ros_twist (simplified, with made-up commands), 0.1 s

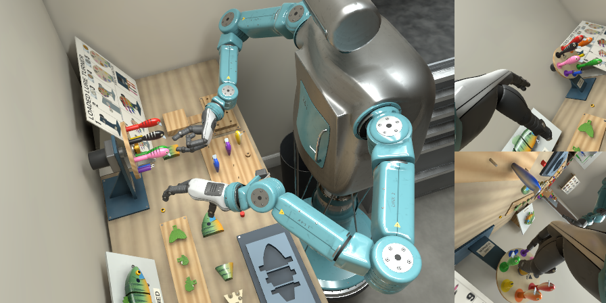R 514 -118 142, 100 2 -6, -2 100 -4, 16, tips 15 25 124, 15 68 125, 6 44 69. L 535 186 264, 45 -25 -86, -74 43 -51, 96, tips 15 12 123, 21 -106 124, 4 -106 125. Base. Camera 550 783 1182, -13 -61 -78, -95 29 -8

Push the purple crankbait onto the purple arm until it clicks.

right_twist: {linear: {x: -0.088, y: -0.002, z: 0.017}, angular: {x: -0.72, y: 0.68, z: 0.16}}
right_gripper: {position: 0.016}
right_thumb: {thumb_x: 0.000, thumb_y: 0.000, thumb_z: 0.000}
right_index: {index_x: 0.000, index_y: 0.000, index_z: 0.000}
right_middle: {middle_x: -0.005, middle_y: -0.001, middle_z: 0.012}
left_twist: {linear: {x: 0.000, y: 0.000, z: 0.000}, angular: {x: 0.00, y: 0.00, z: 0.00}}
left_gripper: {position: 0.096}
left_thumb: {thumb_x: 0.000, thumb_y: 0.000, thumb_z: 0.000}
left_index: {index_x: 0.000, index_y: 0.000, index_z: 0.000}
left_middle: {middle_x: 0.000, middle_y: 0.000, middle_z: 0.000}
cmd_vel: {linear: {x: 0.000, y: 0.000}, angular: {z: 0.00}}
